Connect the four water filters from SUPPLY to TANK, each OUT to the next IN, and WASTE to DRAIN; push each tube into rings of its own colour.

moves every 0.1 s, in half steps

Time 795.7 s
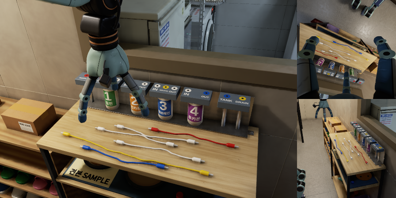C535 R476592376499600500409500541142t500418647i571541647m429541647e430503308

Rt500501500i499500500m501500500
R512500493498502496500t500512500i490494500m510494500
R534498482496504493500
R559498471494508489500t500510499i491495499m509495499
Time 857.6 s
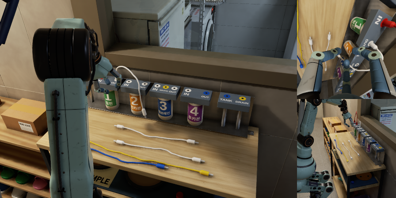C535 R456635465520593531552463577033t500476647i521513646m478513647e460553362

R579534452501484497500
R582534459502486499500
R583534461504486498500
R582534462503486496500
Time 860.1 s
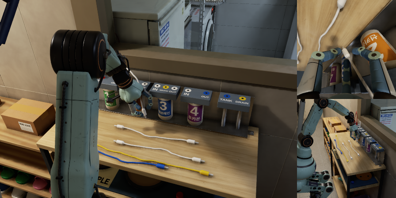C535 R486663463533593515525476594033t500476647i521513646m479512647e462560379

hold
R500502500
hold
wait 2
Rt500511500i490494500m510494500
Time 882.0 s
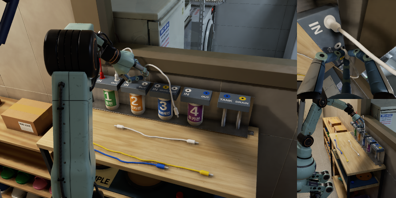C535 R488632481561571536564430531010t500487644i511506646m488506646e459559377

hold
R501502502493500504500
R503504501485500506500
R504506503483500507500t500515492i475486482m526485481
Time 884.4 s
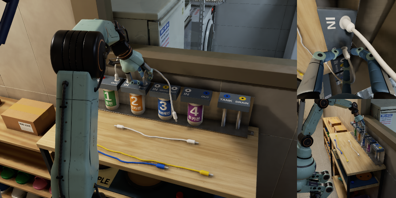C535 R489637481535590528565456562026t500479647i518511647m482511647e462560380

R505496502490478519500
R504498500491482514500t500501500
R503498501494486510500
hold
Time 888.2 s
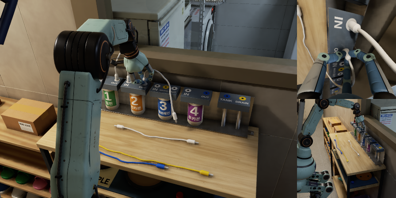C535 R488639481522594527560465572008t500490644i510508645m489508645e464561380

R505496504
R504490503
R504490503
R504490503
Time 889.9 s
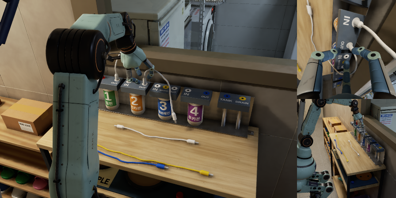C535 R486631473522594527559465573035t500476647i521512647m476514647e463557373

R474500416502492499500m504498500
R491514410502488499500
R515524413501486497500
R544530429501486497500
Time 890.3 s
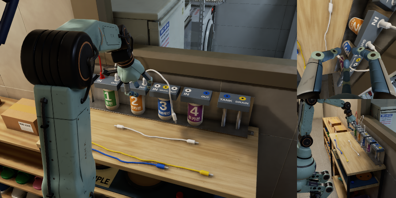C535 R487635455521593531551463577032t500476647i521512647m479512647e461551354

R566532445502486499500
R580534454502484499500
R582534459502484499500
R585536460503486496500
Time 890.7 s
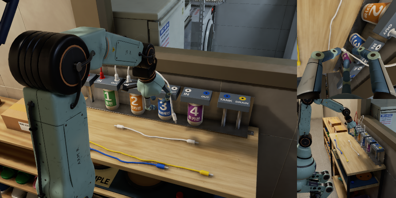C535 R504642445517592536542460582032t500476647i521512647m479512647e458550350

R582536463503486496500
R578538468503486496500
R568542475503486496500
R545546490501490497500
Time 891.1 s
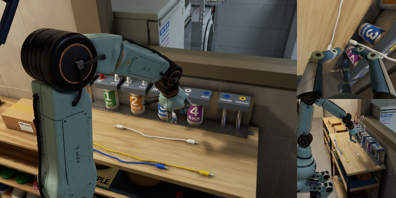C535 R518650439515591539534458584032t500476647i521512647m479512647e460551355

R522542504499494498500
R509528509499496498500
R503514505
R499506503
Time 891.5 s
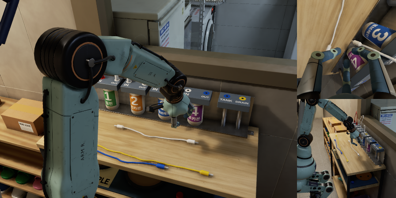C535 R521656440514591540531458585032t500476647i521512647m479512647e464553359

hold
hold
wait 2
R494500505495500496500
R487500514491500491500
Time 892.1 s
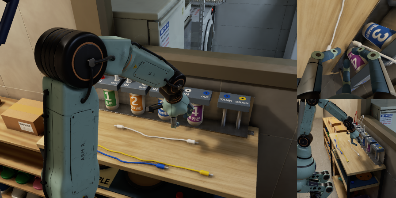C535 R521656440516591538530459586032t500476647i520512647m479512647e464553360

R481500524485500488500
R478500527480500483500
R476500531478500480500
R477502530480502479500
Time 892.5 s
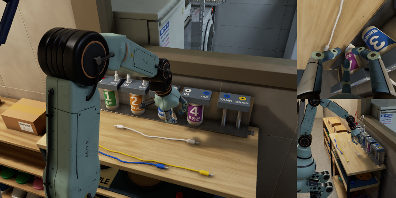C535 R516657445527593526525468591032t500476647i520512647m479512647e465554363

R489510531484502483500
R498520530489500488500
R505526522495500494500
R509524513
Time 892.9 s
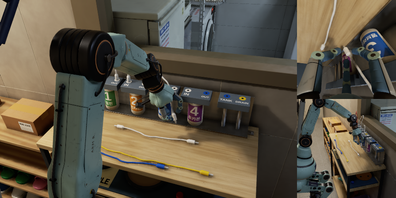C535 R515660451535592517523474594032t500476647i520512647m479512647e467557371

R509516509500500500500
R505508504
R503504501
hold
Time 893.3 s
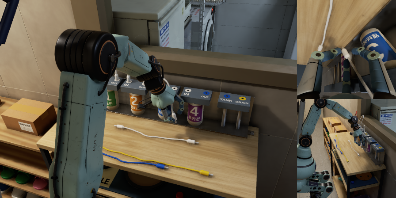C535 R517663453536592517523474594032t500476647i520512647m479512647e468558373

hold
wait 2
R496500500t500512500i490494500m510494500
R494500501t500505498i493496497m506496497
Rt500504499i496497499m504498499
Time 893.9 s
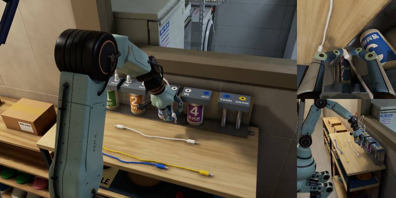C535 R516663453536592517523474594019t500483646i515509647m485509647e468558373

Rt500502499i497498499m503498499
R500498500t500510497i489494495m511494495
Rt500502501i498499501m502499501
R500498500t500499500i499499500m501499500
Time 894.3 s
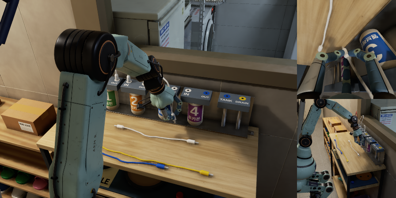C535 R516662453536592517523474594013t500485646i512507646m487507646e468558373

R500496500497500499500t500507496i490494494m510494494
R500488496t500515492i481489487m519489487
R499482494500500500500t500516491i479488485m521488486
R497482495i480489486m520489487
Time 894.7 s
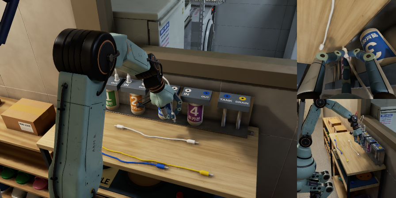C535 R516660452536592516523475594010t500487645i511506645m489506645e467557372

R499488498
hold
hold
hold
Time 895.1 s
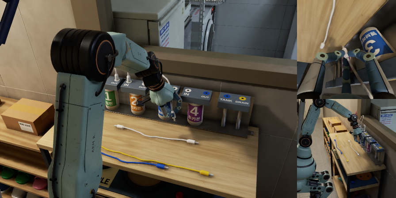C535 R516659452536592516523475594009t500487645i511506645m489506645e467557371

R488484495507500505500
R477466492513500511500
R467444493516500514500
R458428502519500515500
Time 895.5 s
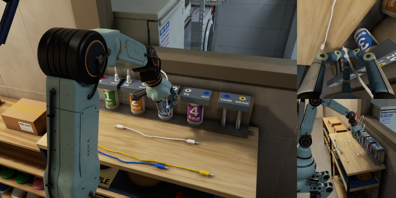C535 R510649451528592526526467591009t500487645i511506645m489506645e464554364

R455420513515500512500
R459416526510500511500
R466420543508500507500
R472434558505500506500
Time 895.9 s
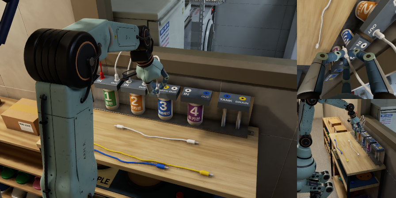C535 R501632458522592533528461588009t500487645i510506645m489506645e461552357

R488462572
R502490580503500501500
R508508571
R509512552
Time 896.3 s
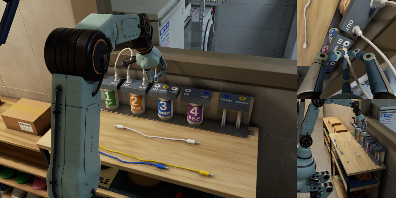C535 R501629472521592534529461588009t500487645i510506645m489506645e465556369

R507510530
R505508513
R503504505
hold
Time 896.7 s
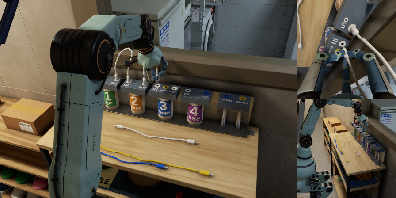C535 R502631477521592534528461587009t500487645i510506645m489506645e466558373

hold
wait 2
R498506501496498497500
R497512504495498494500
R497514504m520490487
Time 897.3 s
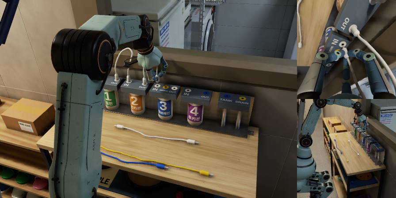C535 R502632477522592533527462588009t500487645i510506645m488506645e466558374

R500514500499500498500
R500514500
R500514500
R500510500
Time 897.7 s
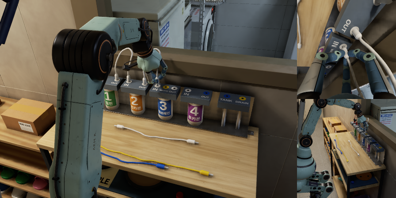C535 R502635477524592532526462589009t500487644i510506644m488506645e466558375

hold
hold
R501514502
R501520502
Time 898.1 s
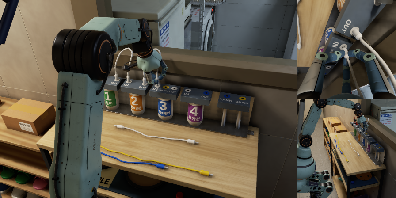C535 R502635477524591533526462589009t500487644i510506644m488507645e466558375

hold
Rt500514493m521488487
R500510500
hold
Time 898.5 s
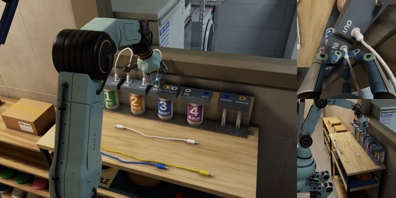C535 R502636477524591533526462589009t500488644i510507644m488507645e466558375

Rm521488486
R501508502t500509496i487491492m515491491
R501506502498500501500t500499500i498498499m504498498
R501504502496500505500t500493502i506503502m496503501
R501506502494500510500t500493502i508503502m495503501
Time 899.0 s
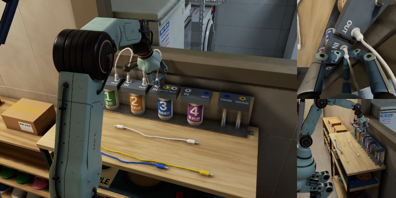C535 R502636477523592531527463589013t500485645i511507645m487508645e466559375

R504504503494500514500t500493502i508504502m495503501
R504500503493500517500t500497501
R501498502495500516500t500499500m499500500
R501498502497500511500t500501500i502501500
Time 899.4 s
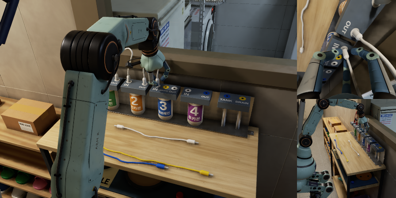C535 R502637477512596527531471591026t500479647i519511647m482510646e469561379

R500500500498500505500i499500500
hold
Ri498499500
hold
hold
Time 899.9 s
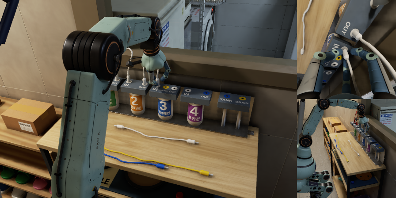C535 R502637477509596526531472591024t500480647i517510647m482510646e469561380

Rt500505500i495497500m508496500
R500498500
Rt500505500i495497500m504498500
Rt500503500i495497500m500500499
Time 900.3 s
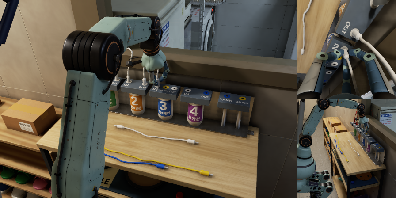C535 R502637477509596526531472591015t500484647i513508647m487508647e469561380

R500500500t500512494i486492491m514492491
Rt500518490i479488485m523487485
Rt500519488i479487483m525486483
Rt500522486i476486480m528484479
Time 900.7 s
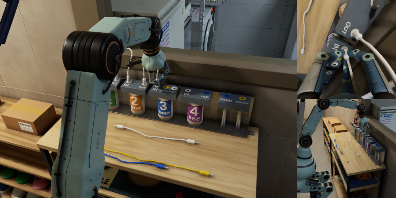C535 R502637477509596526532472591009t500486646i509505645m489507646e469561380

Rt500524484i473484477m530482476
R500500500t500525484i472484476m531482475
Rt500528480i469482471m534480469
R501502502t500531478i466480466m537478464
R501504502t500526482i470483473m532480471
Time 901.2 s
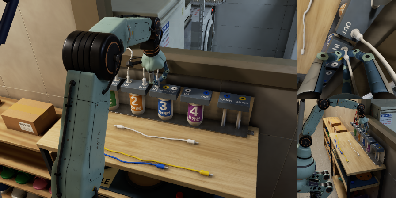C535 R502637477509596526532472591008t500487645i509505645m489507645e469561380

Rt500527481i469482471m534479469
Rt500530478i466480466m537477464
Rt500533475i464479461m539476458
hold
R501506502t500532476i465479463m538476460
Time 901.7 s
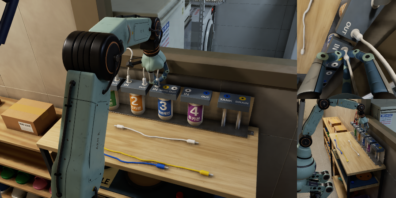C535 R502637477509596526532472591008t500488645i509505644m489507645e469561380

R501512502t500531477i466480465m537476462
R501518502t500530478i466480466m537476463
R501524502498500501500t500529479i467480467
R502530504t500529480i467480468m536476464
